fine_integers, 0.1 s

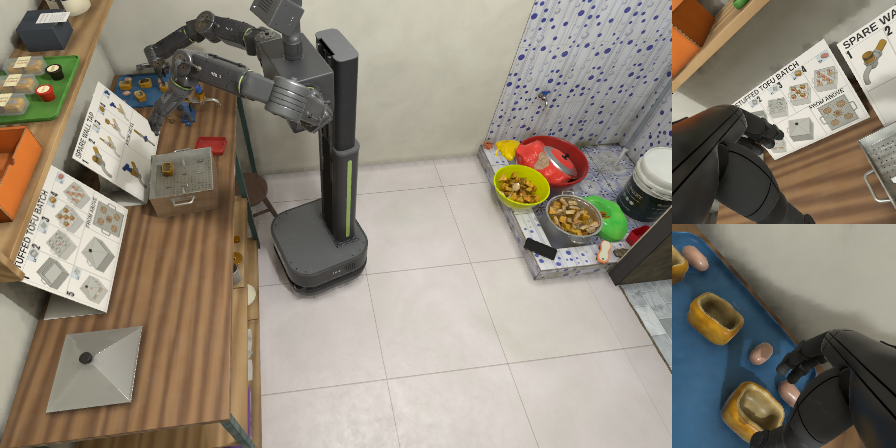R 465 -688 62, 0 0 -100, -15 -99 0, 54, tips 12 6 105, 20 73 106, 5 73 106, -8 34 55, -18 33 50. L 487 141 436, 0 0 -100, -100 0 0, 81, tips 13 10 103, 18 -89 104, 3 -90 105, -11 -90 102, -24 -88 86. Base. Camera 476 1242 1266, -25 -55 -80, -91 42 0
46460,-68818,6236,31328,-2309,61,5370,1221,636,10462,1966,7260,10589,499,7272,10554,-803,3394,5543,-1790,3300,5037,48730,14057,43627,22212,-22210,-34,8060,1262,1034,10330,1774,-8903,10426,332,-8952,10525,-1055,-9012,10209,-2367,-8786,8575,0,0,0

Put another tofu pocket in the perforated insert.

46438,-68754,3691,31323,-2424,40,5404,1232,608,10463,1963,7277,10589,496,7289,10556,-806,3330,5525,-1740,3292,5011,48739,14052,43624,22212,-22210,-41,8060,1262,1034,10330,1774,-8903,10426,332,-8952,10525,-1055,-9012,10209,-2367,-8786,8575,1,4,2
